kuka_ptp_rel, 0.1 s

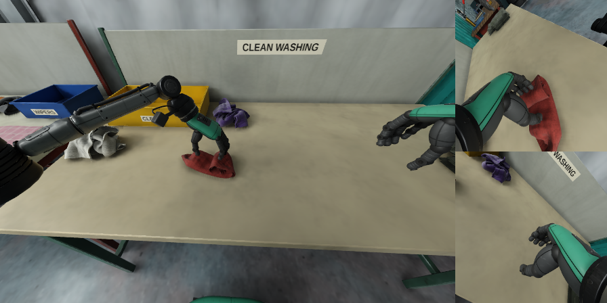R joints 50 112 -28 127 98 -55 24, 440 -359 1001, 0 1 -100, 100 10 0, 59, tips 15 10 124, 21 84 126, 4 84 126, -12 85 122, -28 87 109. L joints 91 40 -76 88 107 -75 -50, 532 86 890, 0 7 -100, 7 100 7, 60, tips 15 -9 124, 21 -84 126, 4 -84 125, -13 -84 121, -28 -87 109. Torso joints 185. Base. Head 3 32. Camera 177 4 1234, 73 4 -68, 5 -100 -1

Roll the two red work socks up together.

R: GRIP(59.3)
L: PTP_REL {A1 0.26, A2 -0.88, A3 -0.32, A4 -0.26, A5 -0.66, A6 -0.24, A7 0.60}
L: GRIP(60.2)
